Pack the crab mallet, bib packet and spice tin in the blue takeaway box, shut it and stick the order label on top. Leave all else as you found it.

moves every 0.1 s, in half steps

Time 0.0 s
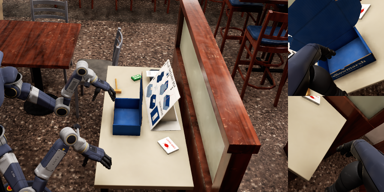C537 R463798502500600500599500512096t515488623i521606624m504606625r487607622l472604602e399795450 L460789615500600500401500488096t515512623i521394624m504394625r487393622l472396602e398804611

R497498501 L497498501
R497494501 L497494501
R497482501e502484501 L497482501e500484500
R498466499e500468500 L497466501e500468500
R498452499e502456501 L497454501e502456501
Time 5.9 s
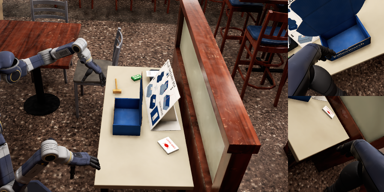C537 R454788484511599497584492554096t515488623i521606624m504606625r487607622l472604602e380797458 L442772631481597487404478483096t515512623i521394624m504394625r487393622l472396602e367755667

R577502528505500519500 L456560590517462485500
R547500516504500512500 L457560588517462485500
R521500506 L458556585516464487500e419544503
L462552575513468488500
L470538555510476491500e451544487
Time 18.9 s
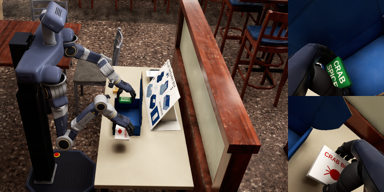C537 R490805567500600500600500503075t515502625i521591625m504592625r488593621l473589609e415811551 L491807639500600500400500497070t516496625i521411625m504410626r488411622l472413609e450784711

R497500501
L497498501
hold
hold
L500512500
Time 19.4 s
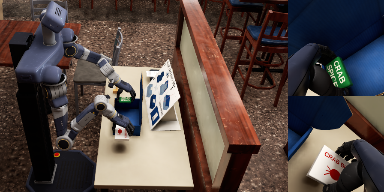C537 R490805568500600500600500503075t515502625i521591625m504592625r488593621l473589609e415812551 L491807639500600500400500497070t516496625i521411625m504410626r488411622l472413609e450784711

L502530501t498486499
L504552501e480516507
L506566502e476518508
L504568501e474520505
L502560501
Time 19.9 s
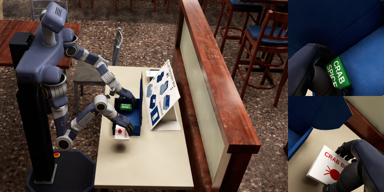C537 R490805568500600500600500503075t515502625i521591625m504592625r488593621l473589609e415812551 L493822640500600500400500497070t514496624i521411625m504410626r488410621l472413609e444789713

L500552500t501486500i499507500
L500546500
L500538500
L498530499t500489500i500505500
L497516501t500496500i500502500m500501500r500501500
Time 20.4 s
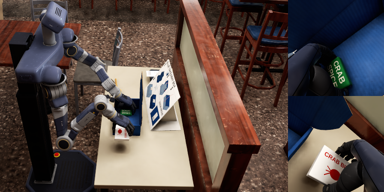C537 R490805568500600500600500503075t515502625i521591625m504592625r488593621l473589609e415812551 L493834640500600500400500498071t515496624i520411625m504411626r487410621l472413609e439793713

L497504501t500501500i500499500m500499500r500499500l500499500
Lt500502500i500498500m500498500r500497500l500498500
Lt500503500i500497500m500496500r500496500
Lt500504500i500496500m500495500r500495500l500497499
Lt500505500i500494500m500494500r500494500l500491496
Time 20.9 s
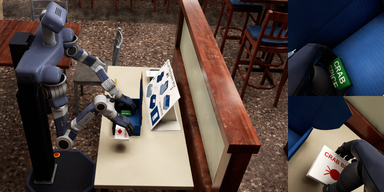C537 R490805568500600500600500503075t515502625i521591625m504592625r488593621l473589609e415812551 L493834640500600500400500497080t515501624i520406625m504405626r487405622l472410609e439793713

Lr500496500
Ll500494498
Ll501500500
Ll500501500
Ll500499500
L498496499l500499500
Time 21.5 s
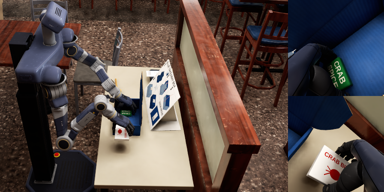C537 R490805568500600500600500503075t515502625i521591625m504592625r488593621l473589609e415812551 L493834640500600500400500497086t515504624i521403625m504402626r487402622l472402606e439793713

L497484501l500501501e511490500
L496466500l500499500e516486502
L494438500l500499500e522482498
L491416501e530476495
L488408504e532472495
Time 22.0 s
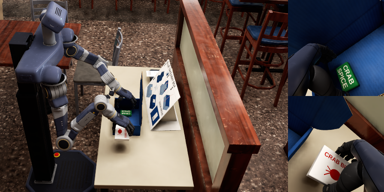C537 R490805568500600500600500503075t515502625i521591625m504592625r488593621l473589609e415812551 L492819640500600500400500497086t515504624i521403625m504402626r487402622l472402606e443789713

R499498504 L486414514t500494501i500504500m500504500r500504500l500502501e526472499
R499500519 L481440548502498501500t500486501i500512500m500511500r500512500l500508503e491484529
R499500540 L474470587500496500500t500487500i501512500m500511500r500512500l500508503e446498560
R499500575 L469494610500494500500t500490500i501512500m500512500r500512500l500509502e409504578
R500500603 L467508616500494500500t500491500i500512500m500512500r500512500l500513501e386504577
